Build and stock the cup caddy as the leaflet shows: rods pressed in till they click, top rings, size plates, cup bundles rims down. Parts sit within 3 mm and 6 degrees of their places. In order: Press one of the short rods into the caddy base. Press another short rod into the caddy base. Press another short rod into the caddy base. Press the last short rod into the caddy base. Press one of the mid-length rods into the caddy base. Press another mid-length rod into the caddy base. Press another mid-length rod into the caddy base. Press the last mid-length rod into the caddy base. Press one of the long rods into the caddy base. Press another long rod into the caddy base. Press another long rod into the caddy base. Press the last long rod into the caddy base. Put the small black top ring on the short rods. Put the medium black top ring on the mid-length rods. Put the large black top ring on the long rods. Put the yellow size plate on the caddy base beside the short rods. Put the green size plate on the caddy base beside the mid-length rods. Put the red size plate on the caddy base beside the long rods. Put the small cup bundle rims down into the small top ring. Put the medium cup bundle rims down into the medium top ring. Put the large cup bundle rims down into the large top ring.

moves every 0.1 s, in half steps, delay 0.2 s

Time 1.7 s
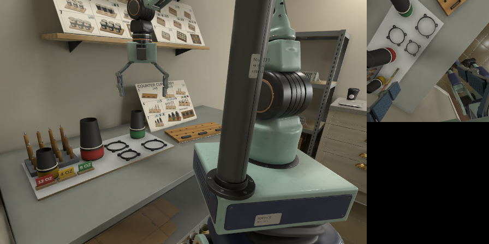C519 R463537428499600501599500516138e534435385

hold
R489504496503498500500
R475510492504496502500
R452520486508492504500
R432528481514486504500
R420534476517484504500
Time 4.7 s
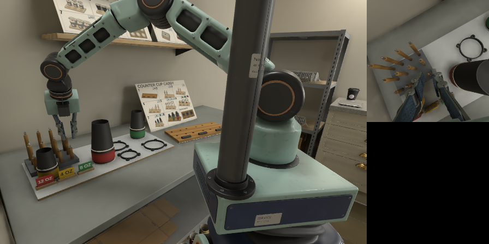C519 R391578425479591535586500551021e482472392

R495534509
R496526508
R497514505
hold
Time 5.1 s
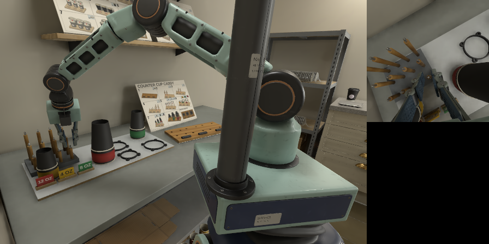C519 R389585427479591536586500551021e479477393

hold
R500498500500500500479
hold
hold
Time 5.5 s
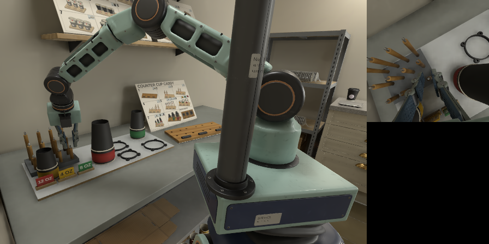C519 R389586427478591536586500551020e479478393

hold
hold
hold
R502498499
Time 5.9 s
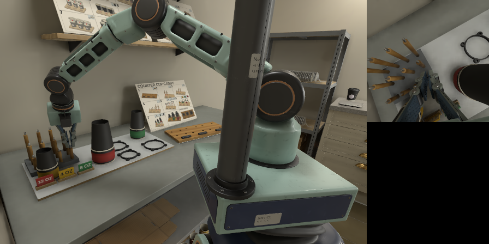C519 R389586427478591535586500551005e479478393

R499482498
R501460502
R513440510
R531432521500498500500
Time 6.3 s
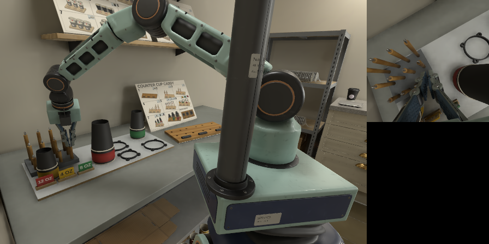C519 R389582427478591536586500551005e480475393

R555450538499496498500
R573478551499494498500
R583496559500494500500e562458537
R585502559500494500500e561466535
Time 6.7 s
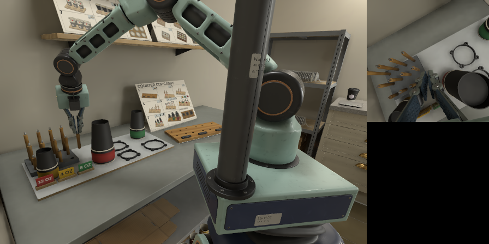C519 R400572435477591535584500554005e491464396

R585506559499494498500
R584506557499494498500
R584504557499494498500
R585504559499494498500
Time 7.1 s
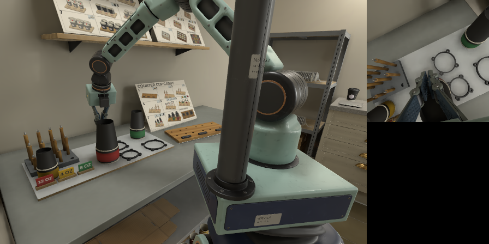C519 R418572448476591534581500558005e503457403

R585504559499494498500
R583504559499494498500
R583504559500494500500
R584504557500494500500
